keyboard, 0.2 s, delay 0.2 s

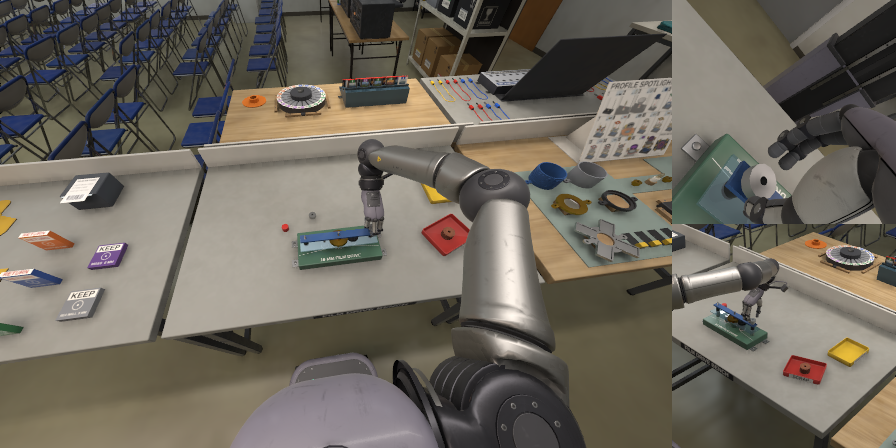R 107 536 370, 0 100 1, 8 1 -100, 33, tips 12 16 104, 20 62 105, 6 62 105, -8 34 55. Base. Head -8 55. Camera 1451, 0 82 57, 100 0 0

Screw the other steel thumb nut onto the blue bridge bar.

> a19 r5 w11 q18 z5 thumb 0 -1 0 index 0 2 0 middle 0 1 0
